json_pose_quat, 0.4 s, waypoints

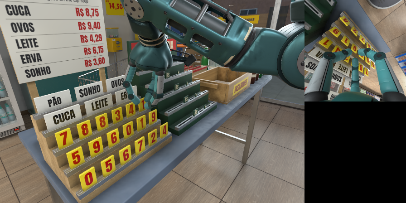R 407 58 181, 23 3 -97, -23 97 -2, 20, tips 0 -18 153, 15 9 153, -16 9 152. Camera 113 376 354, 60 -71 -38, -77 -63 -3
{"arm": {"position": [0.407, 0.058, 0.181], "rotation": [0.119, -0.114, 0.986, 0.002], "gripper": 0.020, "thumb": [0.000, -0.018, 0.153], "index": [0.015, 0.009, 0.153], "middle": [-0.016, 0.009, 0.152]}}

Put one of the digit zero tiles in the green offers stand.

{"arm": {"position": [0.425, 0.212, 0.126], "rotation": [0.036, -0.223, 0.974, -0.010], "gripper": 0.019, "thumb": [0.000, -0.018, 0.152], "index": [0.016, 0.009, 0.153], "middle": [-0.016, 0.009, 0.153]}}
